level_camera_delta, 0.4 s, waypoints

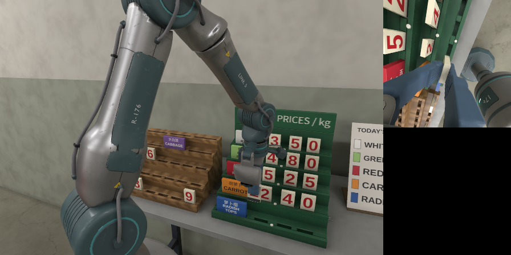R 165 453 643, 2 100 6, -44 7 -90, 11. Base. Camera 593, -2 35 94, 100 6 0

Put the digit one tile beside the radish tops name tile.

R523553488499500499489 B500499500
